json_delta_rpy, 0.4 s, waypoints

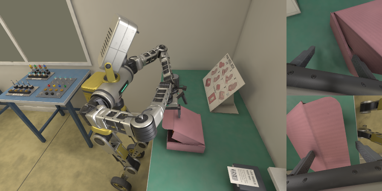R 367 20 167, 11 2 -99, -98 -18 -11, 110. L 419 194 87, 50 -20 -84, -39 -92 -1, 99. Base. Camera 492 -592 858, -31 70 -64, 93 35 -8

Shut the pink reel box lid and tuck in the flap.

{"right": {"position": {"x": 3.9, "y": 1.0, "z": -4.9}, "rotation": {"roll": -0.2, "pitch": 1.4, "yaw": 0.5}}, "left": {"position": {"x": -0.3, "y": 1.0, "z": -7.9}, "rotation": {"roll": 1.6, "pitch": 0.4, "yaw": 0.0}, "grip": 0.91}, "base": {"forward": 0.1, "left": 0.2, "turn_left": 0.0}}
